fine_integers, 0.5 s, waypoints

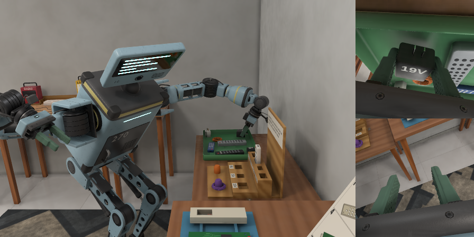R 336 -448 320, 73 32 -60, 40 -92 1, 50. L 416 602 43, -44 -18 -88, 37 -93 0, 50. Base. Camera 1185 -879 643, -62 73 -29, 77 63 -5
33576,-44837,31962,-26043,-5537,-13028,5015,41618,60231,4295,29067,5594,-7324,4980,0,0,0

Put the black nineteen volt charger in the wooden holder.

33564,-44859,31953,-26042,-5535,-13029,5015,43738,52250,8885,30412,6327,-4346,3842,0,5,0
